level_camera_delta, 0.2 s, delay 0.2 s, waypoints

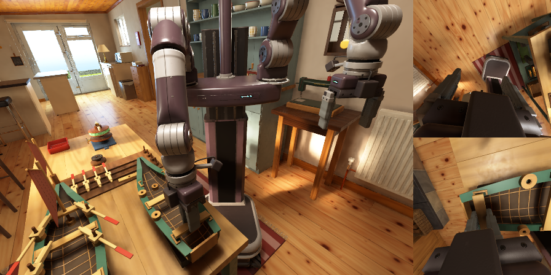R -63 397 317, 6 99 -11, -60 12 79, 21. L 350 210 453, 0 100 0, -100 0 4, 94. Base. Camera 519, -3 46 89, 100 6 0

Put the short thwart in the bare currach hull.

R498502500500500500494 L500500500500500500500 B500500500
